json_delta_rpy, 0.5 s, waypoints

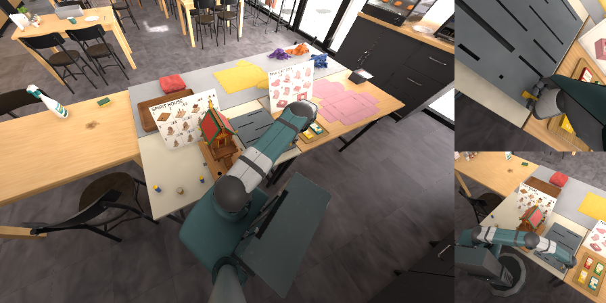R -1 -612 31, -52 22 -82, 69 -46 -56, 0, tips 20 60 114, 23 75 99, 5 73 106. Base. Head -51 58. Camera -17 119 864, 34 -41 -85, -77 -63 0

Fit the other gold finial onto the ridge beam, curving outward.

{"arm": {"position": {"x": 0.5, "y": 0.7, "z": 5.6}, "thumb": {"thumb_x": 3.0, "thumb_y": 13.4, "thumb_z": -9.3}, "index": {"index_x": -0.2, "index_y": -1.5, "index_z": 0.5}, "middle": {"middle_x": 0.0, "middle_y": -0.3, "middle_z": 0.0}}, "head": {"pan": 0.1, "tilt": 0.0}}
